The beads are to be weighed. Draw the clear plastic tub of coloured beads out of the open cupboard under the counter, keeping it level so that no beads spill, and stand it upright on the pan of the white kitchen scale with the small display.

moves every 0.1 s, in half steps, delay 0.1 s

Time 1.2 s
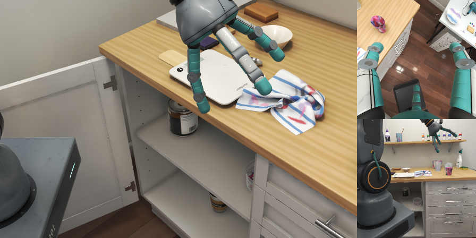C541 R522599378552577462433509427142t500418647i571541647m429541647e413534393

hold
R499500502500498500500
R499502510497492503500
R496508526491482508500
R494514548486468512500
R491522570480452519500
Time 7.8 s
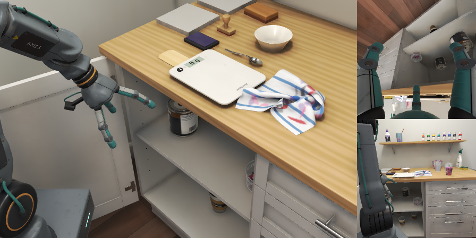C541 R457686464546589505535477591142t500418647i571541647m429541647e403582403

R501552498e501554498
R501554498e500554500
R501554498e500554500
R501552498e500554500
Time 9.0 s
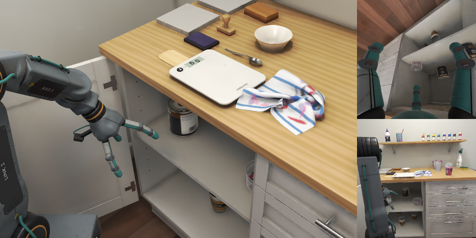C541 R457714464546589505535477591142t500418647i571541647m429541647e403612403

R500554500e500556500
R500554500e500556500
R500554500e500556500
R501554498e500556500
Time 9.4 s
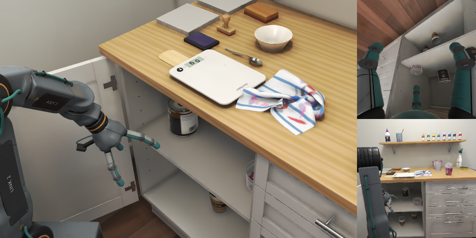C541 R457723464546589505535477591142t500418647i571541647m429541647e403621403

R501552498e501554498
R501548498e499554496
R501540498e497554491
R500532500e496544493
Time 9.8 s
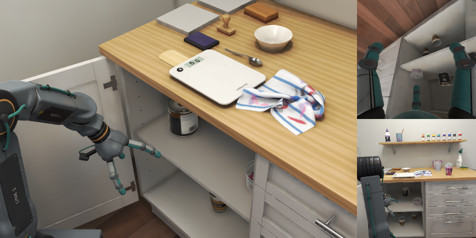C541 R457731464546589505535477591142t500418647i571541647m429541647e403628403

R500522500e497530495
R500514500e500516500
hold
hold
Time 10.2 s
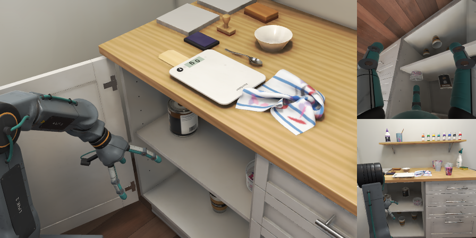C541 R457735464546589505535477591142t500418647i571541647m429541647e402634402

hold
hold
R523504501501500498500
R549508504500502492500
R577512509502502486500
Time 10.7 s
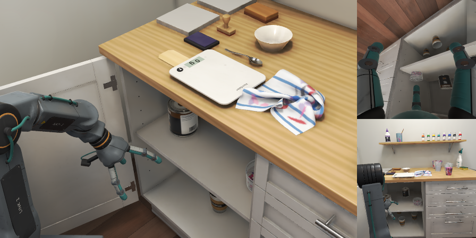C541 R457736464546589505535477591142t500418647i571541647m429541647e403634402

R596514513503504478500
R615516514503506470500
R629518516503506461500
R637518519503508455500
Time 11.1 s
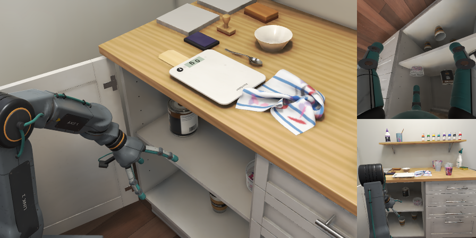C541 R472738466555584505534473590142t500418647i571541647m429541647e408635410

R640516522503508451500
R640516522503508451500
R641514524503508451500
R642514522502508452500
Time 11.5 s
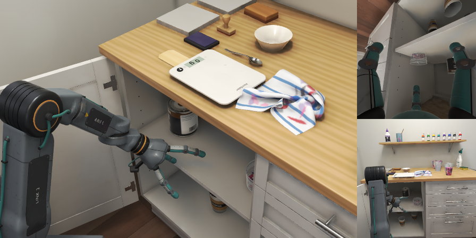C541 R495741469574567502531464588142t500418647i571541647m429541647e419641423

R642514522503508457500
R632514521502506465500
R620512518501504475500
R600508514500504485500
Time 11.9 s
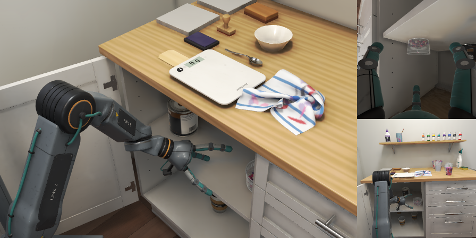C541 R519743473587549499526457586142t500418647i571541647m429541647e433651435

R581506510
R550502507
hold
R508498500501500498500
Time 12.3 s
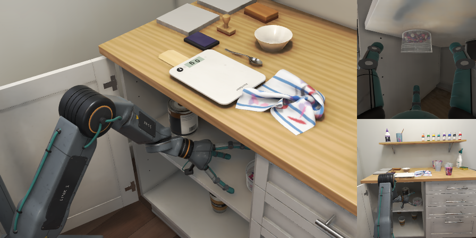C541 R534744475590543497525455586142t500418647i571541647m429541647e442658439

hold
hold
hold
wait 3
R498498499
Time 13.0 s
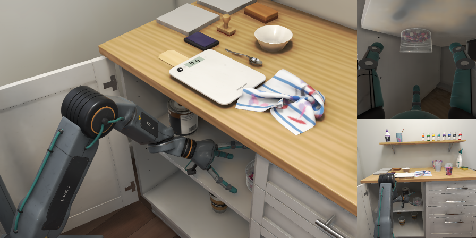C541 R534744475590543497524455586142t500418647i571541647m429541647e442658439

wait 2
R513500500
R530504499500502500500
R547510498500504500500
R557514497500508500500
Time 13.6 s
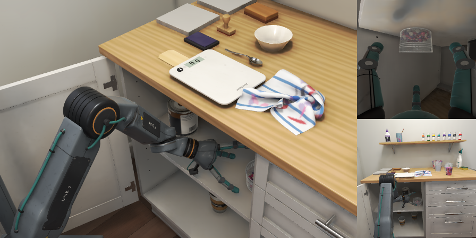C541 R537745475590543496525455586142t500418647i571541647m429541647e443659439

R568516496500508500500
R572516497500510500500
R566514495500508500500
R557512497501506498500t500505500i496498500m504498500
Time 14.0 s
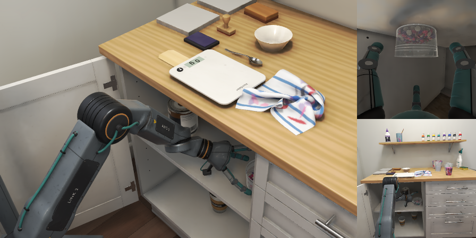C541 R548748475590543492529455585142t500418647i571541647m429541647e450665441

R547510498501504498500
R536508498i496498500m504498500
R521502498t500503500i497498500m504498500
R511500499t500503500i497498500
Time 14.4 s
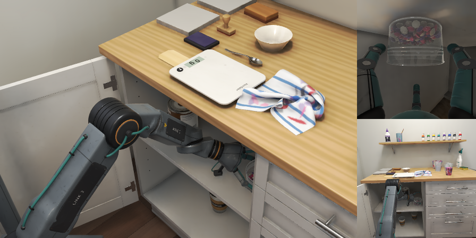C541 R556750474590543489531455584136t500424647i566538647m434538647e455670442

R502498499500500500500t500501501i497498501m503498501
Rt500505501i492495502m508495502
Rt500508500i492496500m508495500
Rt500510499i492496499m508495499
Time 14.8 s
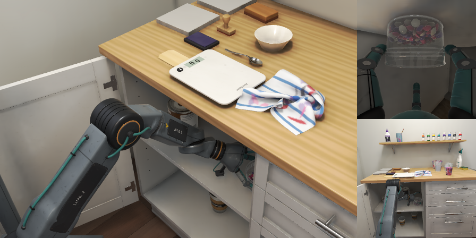C541 R556750474590543489531455584126t500427648i561535648m439535648e456671442

Rt500508499i494497498m506497498
Rt500495500i504502499m507496499
Rm509495499
Rt500494500m510494500
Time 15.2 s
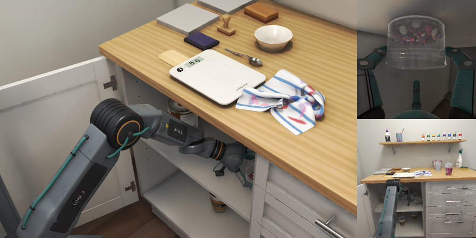C541 R556750474590543489531455584116t500430647i559535646m448530647e456671442

Rm510494500
Rt500509500i494496501m503498500
Rt500516501i485491502m508495500
Rt500515500i491495500m503498500
